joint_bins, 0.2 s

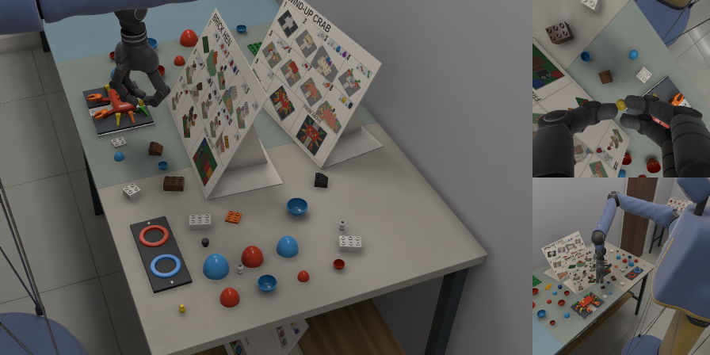R joints 92 32 -114 126 -71 -12 73, 549 -108 921, 1 0 -100, -32 95 0, 5, tips 0 -16 158, 15 14 160, -15 9 159. Torso joints 819. Base. Camera -354 -1361 1999, 55 51 -66, 68 -73 1

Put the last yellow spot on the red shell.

123 106 128 110 131 130 90 4 128 128 128 128 128 128 128 128 128 134 128 128 128
